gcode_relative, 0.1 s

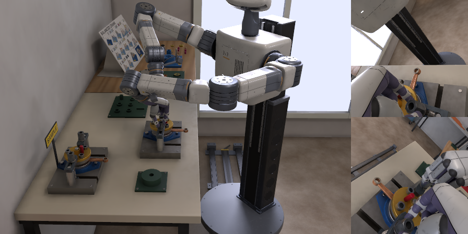R 417 -112 126, -1 0 -100, 47 88 0, 8, tips 15 30 124, 15 61 125, 7 45 63, -10 42 56, -22 41 51. L 499 -8 127, -1 0 -100, 100 7 -1, 6, tips 18 -33 124, 15 -63 126, 7 -45 63, -10 -43 56, -22 -41 51. Camera 1179 1046 842, -51 -71 -48, -81 59 -1

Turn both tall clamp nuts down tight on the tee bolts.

T1 G91 G1 X0.0 Y0.0 Z0.0 A0.0 B0.0 C0.0 S0.0
T2 G91 G1 X0.0 Y0.0 Z0.0 A0.0 B0.0 C0.0 S0.0
